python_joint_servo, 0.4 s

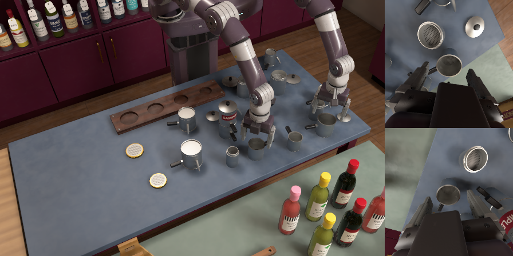R joints -12 79 6 57 0 39 63, 565 -84 907, 0 0 -100, -78 -63 0, 87. L joints 3 80 2 56 0 42 123, 588 219 922, 0 0 -100, 80 60 0, 94. Torso joints 882. Base. Camera 1330 -653 1972, -63 26 -73, 43 90 -5
right.servo_j([-0.205, 1.372, 0.098, 0.991, -0.002, 0.676, 1.094])
right.gripper.move(0.087)
left.servo_j([0.056, 1.399, 0.029, 0.971, -0.001, 0.736, 2.153])
left.gripper.move(0.094)
torso.move(0.882)
base.move(0.000, 0.000, 0.000)

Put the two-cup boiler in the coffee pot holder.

right.servo_j([-0.205, 1.482, 0.083, 0.896, -0.005, 0.670, 1.092])
right.gripper.move(0.047)
left.servo_j([0.057, 1.490, 0.021, 0.894, 0.000, 0.732, 2.068])
